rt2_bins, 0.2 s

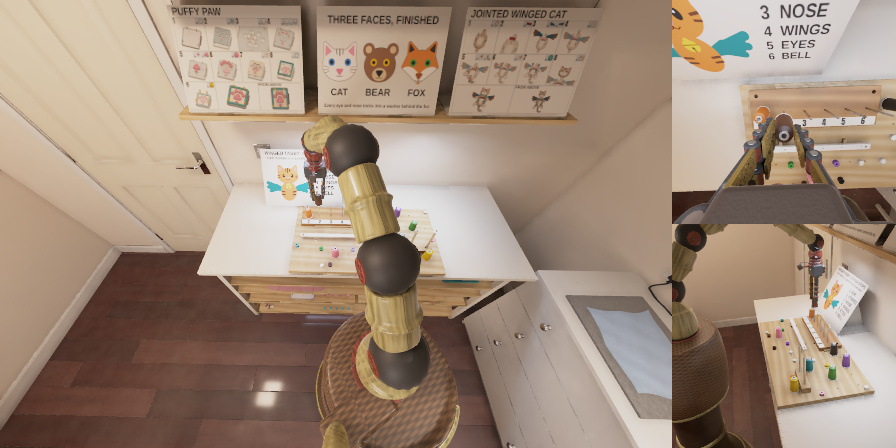R 722 -146 1064, -1 0 -100, -51 -86 1, 28. Base. Camera 45 152 1810, 52 -31 -80, -50 -87 0

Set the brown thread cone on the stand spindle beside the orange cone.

0 128 128 116 128 128 128 252 128 128 128
